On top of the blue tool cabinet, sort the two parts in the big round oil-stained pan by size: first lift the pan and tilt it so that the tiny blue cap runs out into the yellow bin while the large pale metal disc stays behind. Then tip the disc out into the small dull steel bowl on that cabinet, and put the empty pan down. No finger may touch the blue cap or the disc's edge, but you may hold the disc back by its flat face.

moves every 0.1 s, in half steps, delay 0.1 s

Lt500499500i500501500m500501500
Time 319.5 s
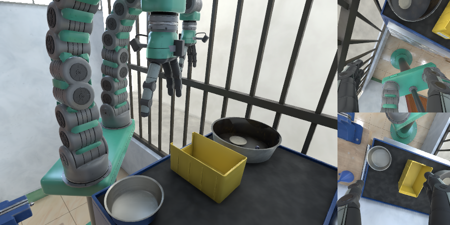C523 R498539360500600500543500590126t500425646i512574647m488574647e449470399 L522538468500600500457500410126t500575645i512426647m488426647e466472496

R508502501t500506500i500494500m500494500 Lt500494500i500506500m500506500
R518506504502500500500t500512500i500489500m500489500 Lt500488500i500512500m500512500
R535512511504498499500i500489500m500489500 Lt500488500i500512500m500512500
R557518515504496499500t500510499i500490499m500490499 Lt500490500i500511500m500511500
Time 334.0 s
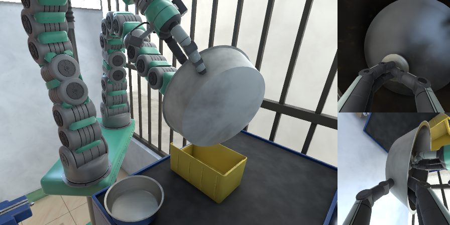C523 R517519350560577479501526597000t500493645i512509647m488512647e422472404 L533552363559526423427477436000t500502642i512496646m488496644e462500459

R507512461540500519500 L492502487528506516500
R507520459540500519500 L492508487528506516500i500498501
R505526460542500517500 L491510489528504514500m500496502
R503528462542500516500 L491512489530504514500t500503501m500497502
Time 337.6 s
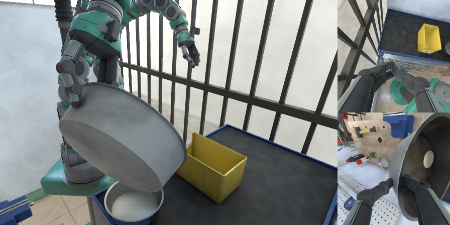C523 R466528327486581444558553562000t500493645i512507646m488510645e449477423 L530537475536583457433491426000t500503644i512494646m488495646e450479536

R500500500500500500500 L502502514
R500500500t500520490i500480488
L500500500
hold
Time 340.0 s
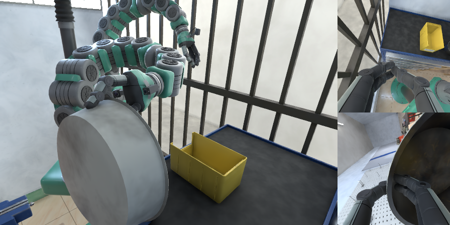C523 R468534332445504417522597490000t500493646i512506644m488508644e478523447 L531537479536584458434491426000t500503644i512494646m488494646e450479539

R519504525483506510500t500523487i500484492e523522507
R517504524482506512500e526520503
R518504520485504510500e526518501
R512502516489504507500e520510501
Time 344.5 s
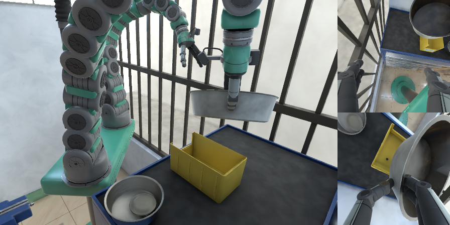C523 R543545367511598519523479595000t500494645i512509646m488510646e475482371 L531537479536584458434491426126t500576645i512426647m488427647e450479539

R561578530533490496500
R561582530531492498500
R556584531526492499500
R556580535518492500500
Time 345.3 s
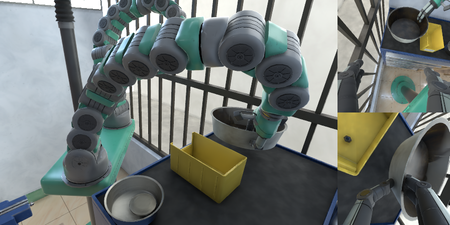C523 R569580382506586550512449586000t500495645i512509646m488510646e505510363 L531537479536584458434491426126t500576645i512426647m488427647e450479539

R513562512494500499500t500522487i500480490
R505548505496500499500
R502532500
R502520500
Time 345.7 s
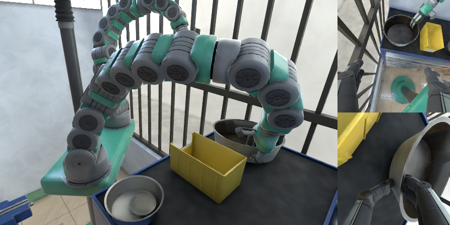C523 R573595385505588546511453588000t500495645i512509646m488510646e510516365 L531537479536584458434491426126t500576645i512426647m488427647e450479539

R500512500
R498508502
hold
R500500500
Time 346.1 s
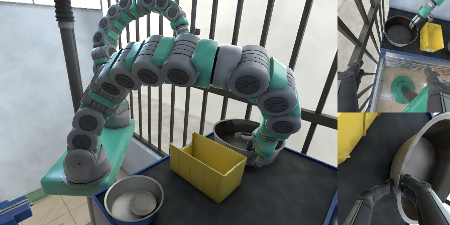C523 R573598386506589546511453588000t500495645i512509646m488510646e510517365 L531537479536584458434491426126t500576645i512426647m488427647e450479539

hold
Rt500517490i500485492m500484492
R500500500502500500500t500506497i500495498m500494498
R500500500504500499500t500499500i500501500m500501500
R500500500504500499500t500499500i500502500
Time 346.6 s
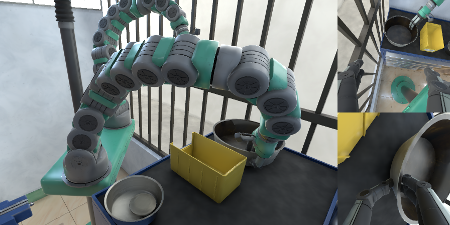C523 R573598386506588547511453587000t500493645i512509646m488510646e510517364 L531537479536584458434491426126t500576645i512426647m488427647e450479539

Rt500499500i500502500m500502500
R500498500502500500500t500499500i500502500m500502500
Rt500493500i500505500m500506500
R498496498502500500500t500485499i500510500m500511500
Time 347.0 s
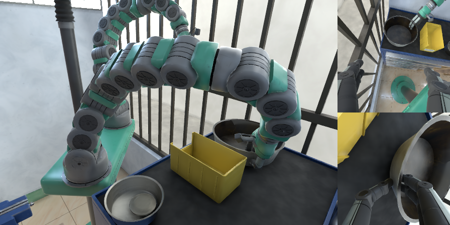C523 R573598386506587549511451586004t500491646i512512647m488513646e509518363 L531537479536584458434491426126t500576645i512426647m488427647e450479539

R498490498t500482500i500515500m500516500
R499480496502500500500t500481500i500518500m500519500
R499470492t500482500i500519500m500520500
R500452488t500481500i500520500m500520500
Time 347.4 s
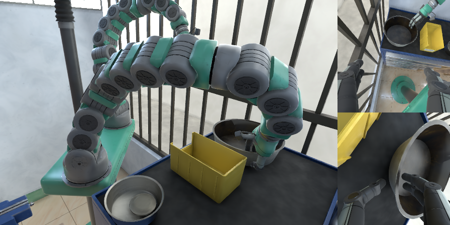C523 R572595385506586550511450586040t500471645i512528647m488530646e509517363 L531537479536584458434491426126t500576645i512426647m488427647e450479539

R500438486t500481500i500520500m500520500
R498430486502500500500t500481500i500520500m500519500
R498430486t500482500i500519500m500519500
R498438486t500482500i500519500m500519500
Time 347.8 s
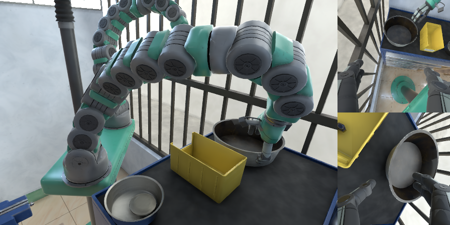C523 R572583382507586550511449585081t500452646i512548647m488550647e508512364 L531537479536584458434491426126t500576645i512426647m488427647e450479539

R497452490t500480500i500517500m500517500e504478502
R499466492t500485500i500514499m500512500e502480498
R499480496e502490498
R500490498t500496500
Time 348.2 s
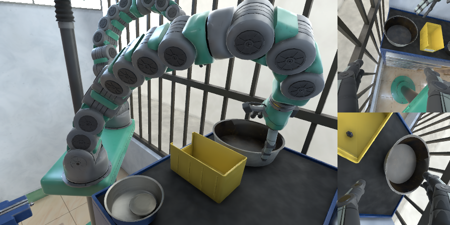C523 R572571379507586550511449585126t500427646i512572647m488573647e508508364 L531537479536584458434491426126t500576645i512426647m488427647e450479539

hold
hold
hold
hold
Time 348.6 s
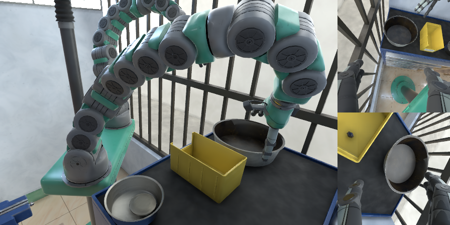C523 R572570379506586551511449585126t500424646i512574646m488574647e508507364 L531537479536584458434491426126t500576645i512426647m488427647e450479539

hold
hold
hold
hold
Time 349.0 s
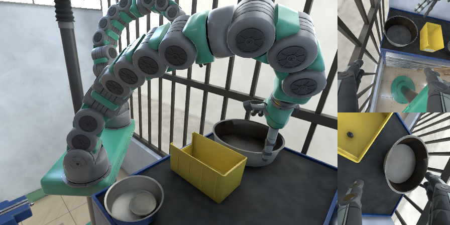C523 R572570379506586551511449585126t500424646i512574646m488574647e508507364 L531537479536584458434491426126t500576645i512426647m488427647e450479539

hold
hold
hold
hold
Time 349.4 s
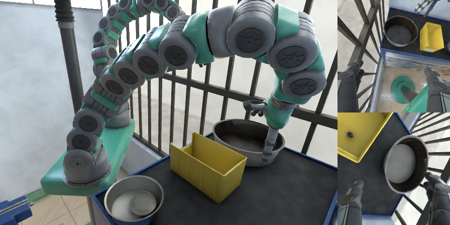C523 R572570379506586551511449585126t500424646i512574646m488574647e508507364 L531537479536584458434491426126t500576645i512426647m488427647e450479539

done
